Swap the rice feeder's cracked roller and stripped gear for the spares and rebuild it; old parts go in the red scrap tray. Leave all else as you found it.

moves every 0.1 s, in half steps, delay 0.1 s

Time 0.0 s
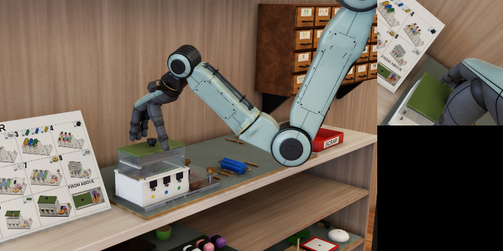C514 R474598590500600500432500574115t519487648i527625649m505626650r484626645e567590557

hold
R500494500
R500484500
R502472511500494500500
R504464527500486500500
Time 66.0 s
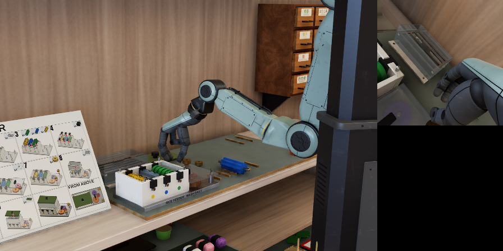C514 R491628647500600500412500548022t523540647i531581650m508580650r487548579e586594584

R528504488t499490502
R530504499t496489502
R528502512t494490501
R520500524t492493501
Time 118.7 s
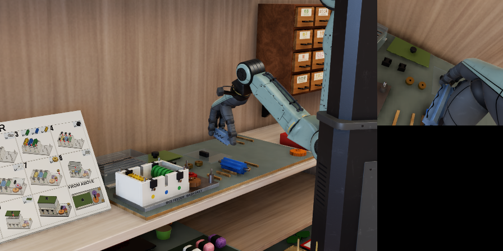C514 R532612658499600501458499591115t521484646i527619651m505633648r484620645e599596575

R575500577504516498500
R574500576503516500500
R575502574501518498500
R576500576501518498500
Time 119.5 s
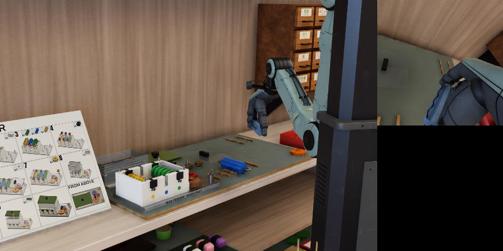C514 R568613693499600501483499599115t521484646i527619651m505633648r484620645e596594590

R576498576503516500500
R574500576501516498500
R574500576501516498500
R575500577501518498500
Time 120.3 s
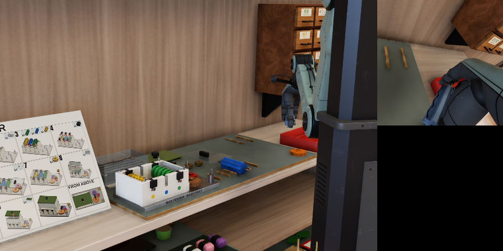C514 R602613726499600501508499600115t521484646i527619651m505633648r484620645e601586617

R575498577501516498500
R574498576503518500500
R574500576503518500500
R575506574503516500500
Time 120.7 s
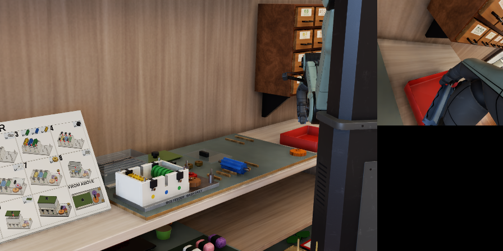C514 R616614741500600501519499598115t521484646i527619651m505633648r484620645e606580628

R568514570504514498500
R551538553502512497500
R529554532501508498500
R511546515
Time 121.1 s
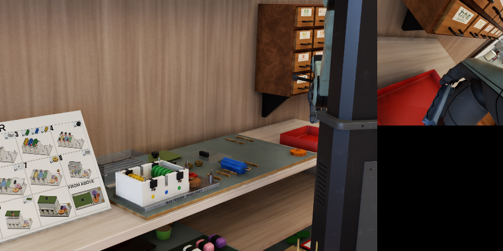C514 R631618755500600500530500596115t521484646i527619651m505633648r484620645e611570640

R501528506
R497512500504500498500
hold
hold
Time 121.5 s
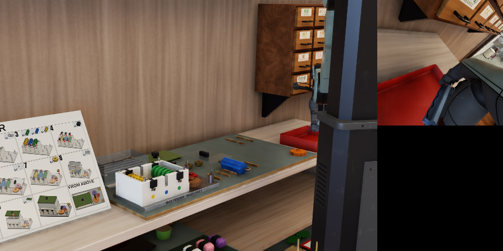C514 R633626757501600501531499595115t521484646i527619651m505633648r484620645e612569641

hold
R500508497
R502518494500502500500
R503534492
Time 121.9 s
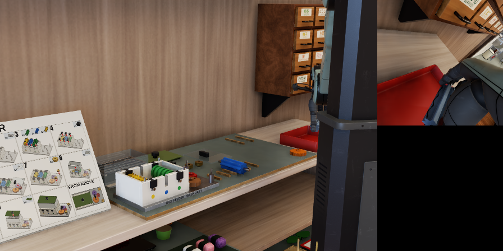C514 R633627757501600502531498595115t521484646i527619651m505633648r484620645e612570641

R502544494
R501548496
R501540498
R500528500
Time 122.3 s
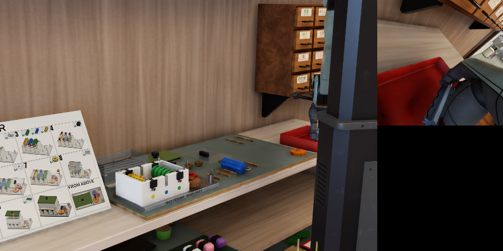C514 R633636756501600501532498595115t521484646i527619651m505633648r484620645e612570640

R500518500t498504501m501490502
R500508500t499501500m500497501
Rt500499500m500501500
Ri500501500r500501500
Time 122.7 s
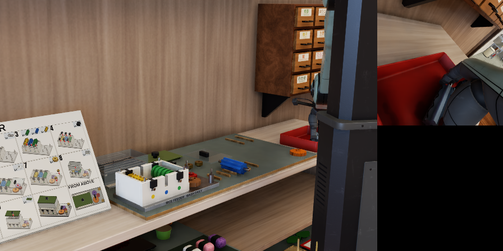C514 R633641756501600502532498595115t520483645i527619651m505634648r484620645e612569641

Rt500500499i500502500m500501499r500502500
Rt500500499m500501499
Rt500497497i500503499m500503497r500504500
Rt500493496i500510496m500504496r500508499
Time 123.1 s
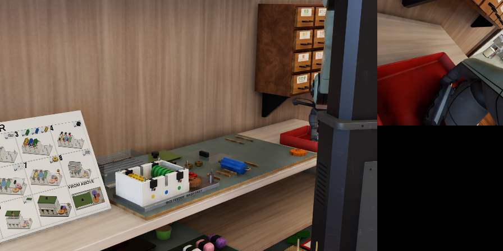C514 R633641756501600502532498595115t520482644i527621651m505636648r484621645e612570641

Ri500515493m500502497r500511496
Rt499498499i500513493m500499498r500511494
Rm500498500
Rr500504498
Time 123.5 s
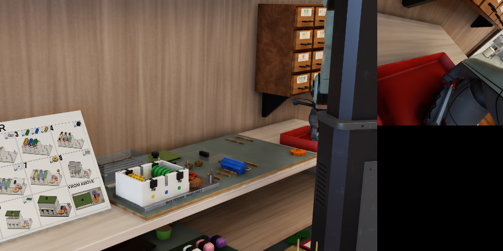C514 R633641756501600502532498595115t520475641i527631647m505638644r484632642e612570641

Rm500499500
hold
hold
R500488500
R500474500
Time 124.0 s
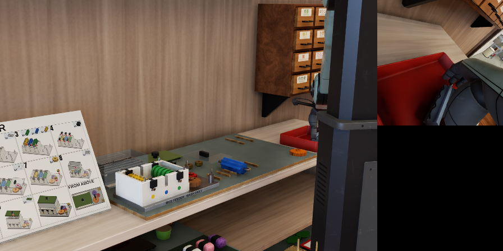C514 R633640756501600502532498595115t520476641i527635643m505636644r484636640e612570641

R500456500
R498446499
R498454499
R500470500
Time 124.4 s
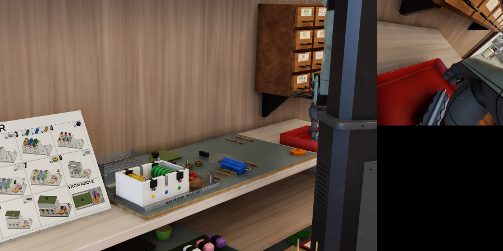C514 R633632756501600502532498595115t520476641i527635643m505636644r484636640e612571640

R500484500
hold
hold
hold
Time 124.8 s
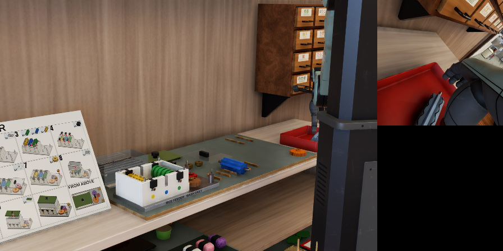C514 R633628756501600502532498595115t520476641i527635643m505636644r484636640e612571640

hold
Rt500502501i499499501m500492501r500498501
Rt500504503i496496503m500461498r499478502
Rt500508505i494492504m501433478r501432488
Rt500509505i494491504m502433456r502421458
Rt500508504m502459454r503443444
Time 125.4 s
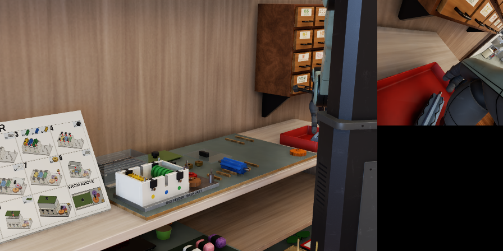C514 R633628756501600502532498595113t519480644i523632646m505593639r483604641e612571640

Rt500504501
Rt500501501
Rm501499494r501499492
Rr500501494
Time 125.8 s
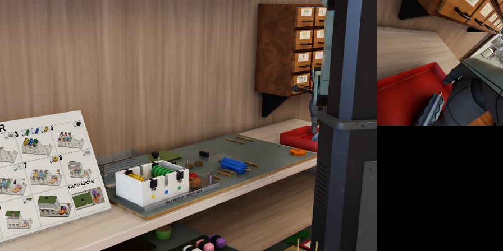C514 R633628756501600502532498595083t519487647i520626648m507553594r486548586e612571640

hold
Rt500502501i500494502
R496496495t500506502i500491502
R491490489500498500500t500506501
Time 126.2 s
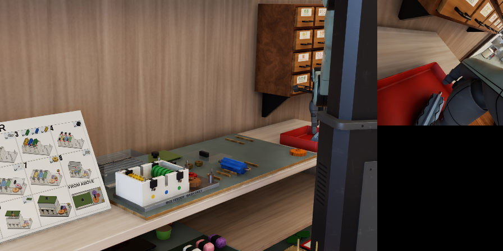C514 R633628755501600502532498595082t519488648i520624649m508552590r486549580e612571640

R472490473500490500500
R451494451500484500500t500501500
R437500434500478500500t500505501i500493501m500500499r500500498
R428500425500474500500t500502500i499500500m499500500r500499500
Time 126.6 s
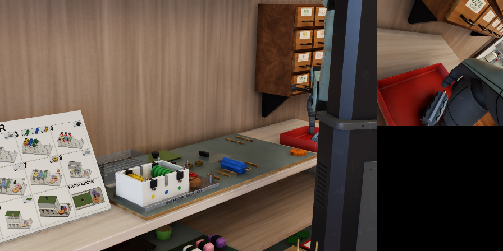C514 R627626749501600502525498597072t520494649i520616650m508552590r486549580e609576633

R423500422499474502500t500505501i500496501m500500499r500500499
R423500422499474502500t500498499i500504499m500500501r500500501
R423502422497474500500t500499499
R423502422497474500500t500498499
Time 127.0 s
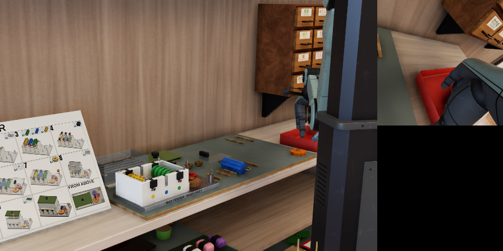C514 R611626733501600503506497600066t520498650i520613651m508552589r486548579e604586616

R421500421499472502500
R423500422499472502500
R423500422497474500500
R423500422496474502500
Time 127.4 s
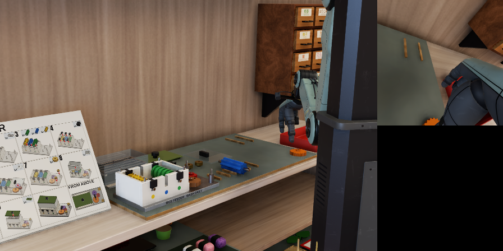C514 R594625715501600504486497599070t520496649i520617650m508552590r486548580e600592601

R423502422498472503500
R423502422499472502500
R423500422499474502500
R423500422499474502500
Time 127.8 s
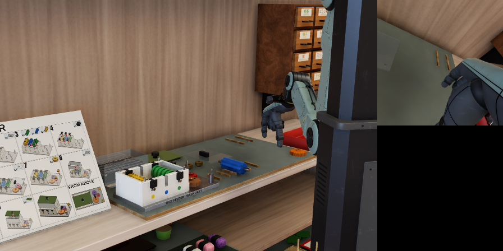C514 R577625698500600503466497594070t520496649i520617650m508552590r486548580e598595588

R423500422497474500500
R423500422497472500500
R423500422499472502500
R421500421498474503500
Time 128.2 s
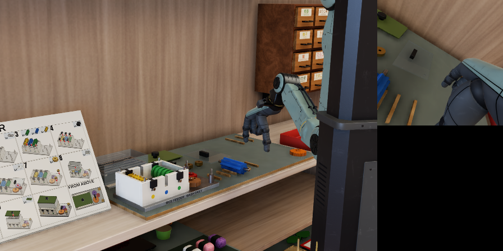C514 R558625678500600503446498584070t520496649i520617650m508552590r486548580e599596574

R427500427498476503500
R434500434499476502500
R453504452499482502500
R472510473499490502500
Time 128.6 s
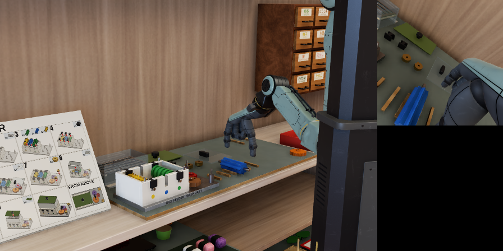C514 R544625665499600503433497574070t520496649i520617650m508552590r486548580e601596569

R486510488
hold
hold
R502510497
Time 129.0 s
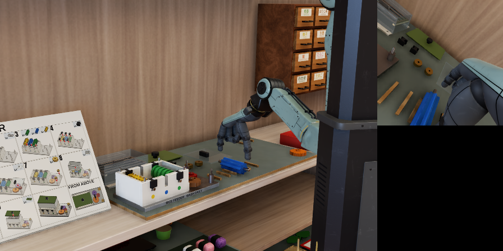C514 R540626661499600502430497571070t520496649i520617650m508552590r486548580e602596568

R502520494
R501528496
R500530500
R500524500
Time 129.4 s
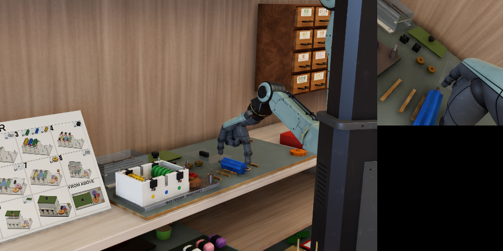C514 R540631660499600502430498571070t520496649i520617650m508552590r486548580e603595566

R500512500
R500504500
hold
Rt500502500i500498500
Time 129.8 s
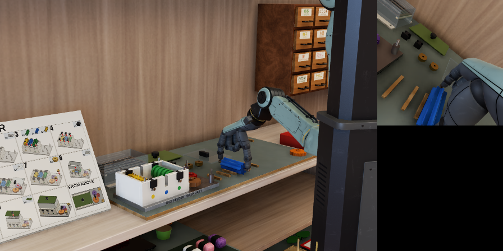C514 R540634660498600502430497571070t520496649i520617650m508552590r486548580e603595565

Rt500506500i500494500
hold
Rt500505500i500495500
Rt500505500i500495500
Rt500505500i500494500
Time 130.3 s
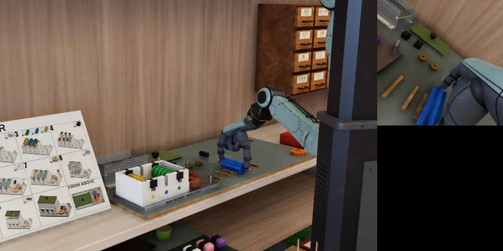C514 R540634660498600502430497571060t520502649i520610650m508552590r486548580e603595565

Rt500501500i500495500
Rt500505501i500495501m500500499r500500499
Rt500515501i501486501m500500496r500500497
Rt501525500i502478500r500500496
Rt501526499i502476499m500500496
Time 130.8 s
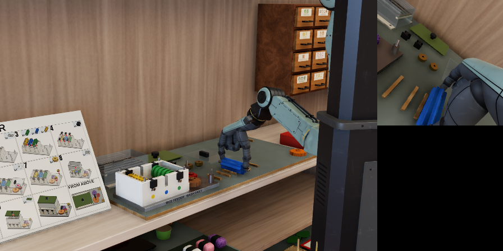C514 R540634660499600502430497571056t520504649i520606650m508552587r486549578e603595566

Rt501525499m500500496r500500497
Rm500500496r500500497
Rm500500496r500500497
Rm500500496r500501497
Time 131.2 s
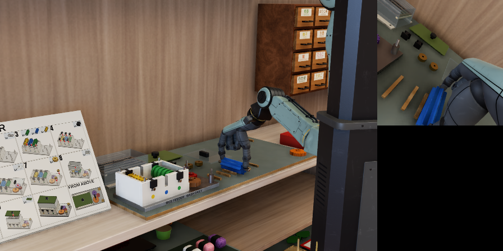C514 R540634660499600502430498571055t520505649i520606650m508552582r486549573e603595566

R500500500m500500496r500501497
R500490500
R500476500m500501497r500501497
R499450502
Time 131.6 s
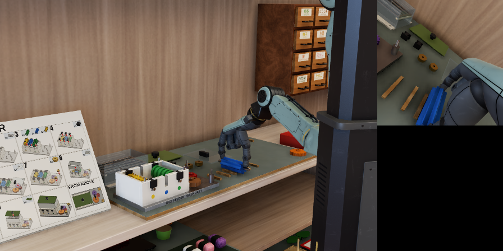C514 R540632660499600502430497571055t520505649i520606650m508553578r486550570e603595566

R500428500
R495410497m500501499r500502498
R486404488
R466424469
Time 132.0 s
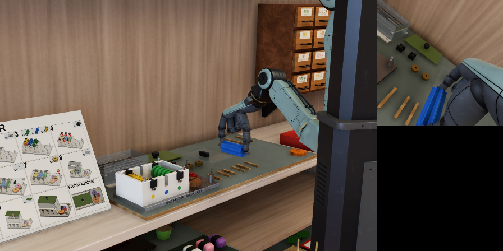C514 R540616659498600503430497571056t520505649i520606650m508554576r486552568e601596569

R442448450
R427474437
R423490432
R423498429
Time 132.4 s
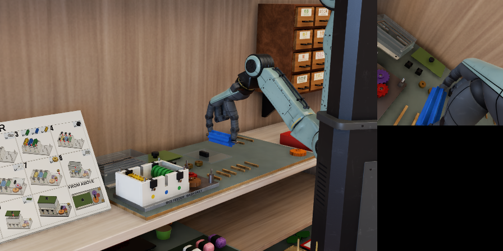C514 R525606646499600503430497572056t520505649i520606650m508554576r486552567e600596573

R422498431
R423500432
R423500429
R422498431
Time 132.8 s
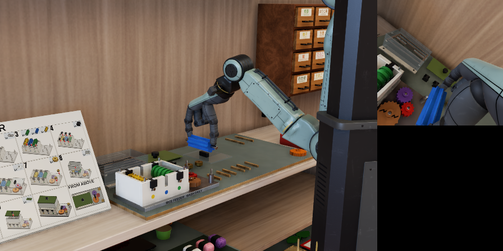C514 R510607632499600503430497572056t520505649i520606650m508554576r486552567e598596575

R423498432
R423498432499500502500
R424500430
R424500430
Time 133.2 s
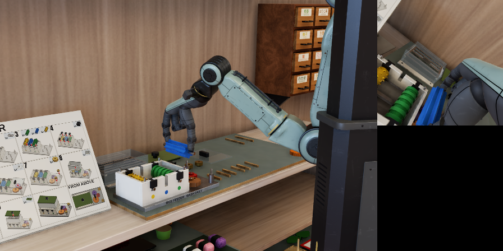C514 R490607615499600503431497572056t520505649i520606650m508554576r486552567e586595577

R425502433
R439516445
R457532460
R478536480
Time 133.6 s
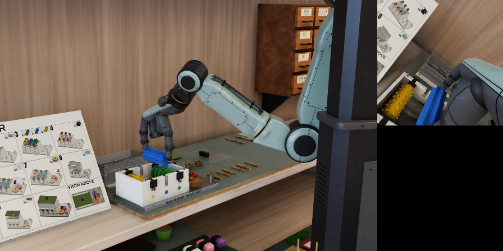C514 R477609603499600503430497572056t520505649i520606650m508554576r486552567e578594576

R492526494
R500514500
hold
hold
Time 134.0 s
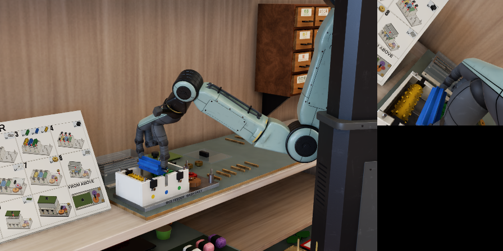C514 R475615602499600502430497572056t520505649i520606650m508554576r486552567e578594576

hold
R500504503
R500512503
R500518503
R502520501
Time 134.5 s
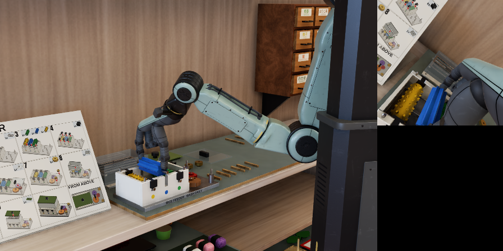C514 R475616602498600502430497572056t520505649i520606650m508554576r486552567e580594576

R500516500
R500512500
hold
hold
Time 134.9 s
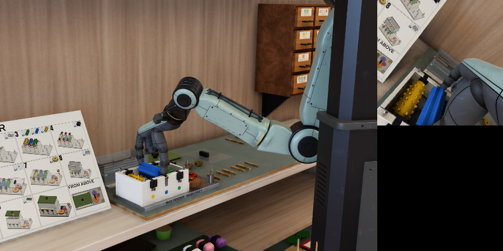C514 R475620602499600502430497572056t520505649i520606650m508554576r486552567e580594576

hold
Rt500512500i500488500
R503498500t501500500i500500501
Rt500499500i500501500
R500498500500500500500
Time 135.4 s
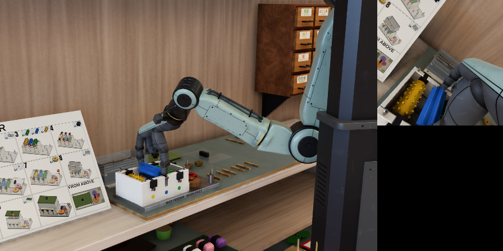C514 R476620602499600502430498572058t520504649i520608651m508554576r486552567e580594576

Rt499499500i500500499
Rt500497500i500503500m500499503r500499503
Rt500495500i500505500m500499507r500497507
Rt500496500i500505500m500500507r500497508
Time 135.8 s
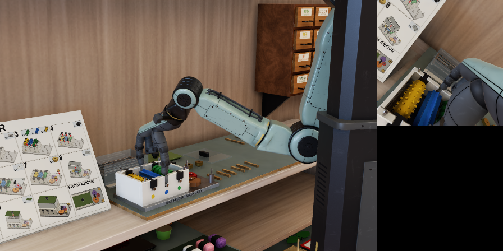C514 R475619602499600502430498572061t520502649i520610650m508554577r486551569e580594576

R500498500m500500507r500498508
R500488500m500499506r500499506
R503474502t500501500i500499500m500499506
R519466511499494502500t500504500i500495500r500500502
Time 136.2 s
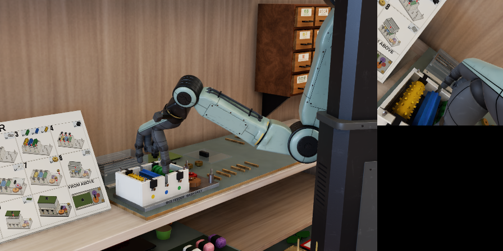C514 R476617602499600502430498572065t520499649i520613650m508552588r486548579e580594576

R537466524496484502500t500508500i500492500
R560480537492476501500t500510500i500490500
R574494547490472503500t500510500i500490500
R576504548492472504500t500503500i500496500
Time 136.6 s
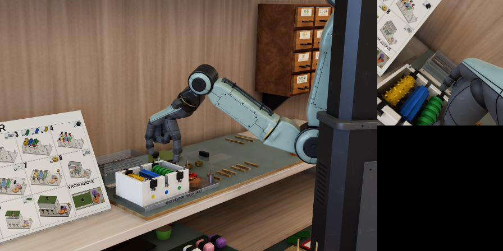C514 R488612610497600497419500559049t520509649i520602650m508553590r486548580e590595577

R569510544492474504500t500502500i500497500
R566516539490476503500t500502500
R551540531493480503500
R534564524497486500500i500497500
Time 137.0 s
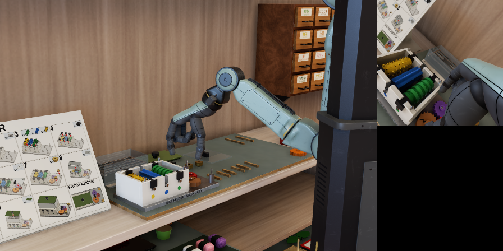C514 R500615617495599490411500545045t520512649i520599650m508553590r486548580e598596574

R518560513t500508499i501490499m500500497r500500498
R505540503500498500500t499500500i500499500m499500500r501500500
R501518498t499499500i499504500m500500501r500500501
R500504500t500497500i499506500r500500501
